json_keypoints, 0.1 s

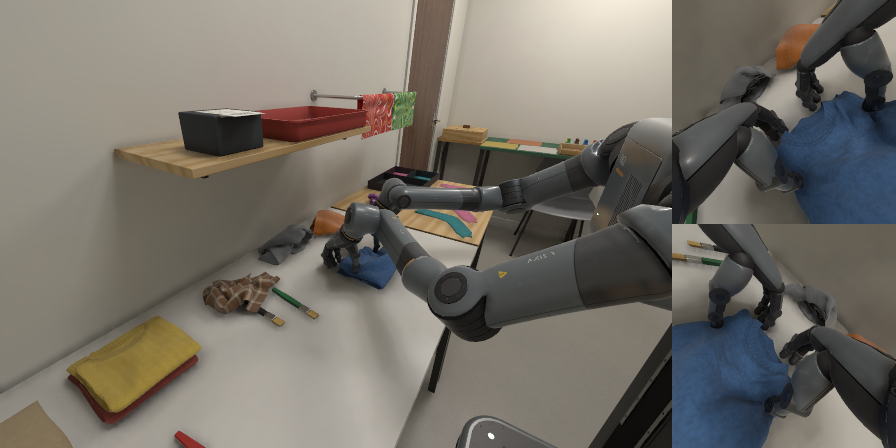R 665 -121 804, -12 9 -99, 89 44 -7, 64, tips 17 6 123, 27 87 125, 6 87 124, -16 87 121. L 666 -7 805, -13 -10 -99, -96 25 10, 64, tips 17 -6 124, 27 -87 125, 6 -87 125, -16 -87 121. Base. Camera 292 672 1317, 47 -77 -43, -85 -53 2
{"right": {"points": [679.6, -131.8, 922.7, 627.1, -139.5, 807.2, 702.2, -102.4, 801.1], "thumb": [16.9, 6.5, 123.3], "index": [27.2, 86.9, 124.5], "middle": [5.6, 87.0, 124.2], "ring": [-16.2, 87.2, 120.8]}, "left": {"points": [681.5, 4.2, 923.7, 625.5, 2.9, 809.6, 706.3, -17.9, 801.0], "thumb": [16.7, -6.5, 123.8], "index": [27.2, -86.5, 125.0], "middle": [5.6, -87.1, 124.6], "ring": [-16.2, -86.9, 121.2]}, "base": [0.0, 0.0, 0.000]}

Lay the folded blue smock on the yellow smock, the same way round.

{"right": {"points": [678.9, -131.3, 920.6, 626.3, -139.1, 805.1, 701.6, -101.8, 799.0], "thumb": [16.9, 6.5, 124.3], "index": [27.6, 87.0, 124.5], "middle": [5.6, 87.2, 124.3], "ring": [-16.6, 87.4, 120.8]}, "left": {"points": [680.7, 3.5, 920.5, 624.6, 2.3, 806.4, 705.7, -18.5, 797.8], "thumb": [16.8, -6.2, 123.8], "index": [27.5, -86.7, 125.0], "middle": [5.6, -87.3, 124.6], "ring": [-16.6, -87.1, 121.2]}}
